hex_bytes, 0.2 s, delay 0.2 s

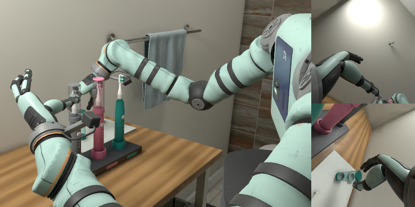R -211 373 1092, -22 95 24, -74 0 -67, 40, tips 13 13 104, 17 65 105, 4 66 105. L -184 189 666, 13 -17 98, 90 44 -4, 81, tips 13 10 103, 18 -89 104, 3 -89 105. Camera 482, 1 30 95, 100 -5 0

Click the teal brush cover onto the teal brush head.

8137FE8448008008009F680181E8018067D98008007D4804800800800800800800000800800800800800800800800800
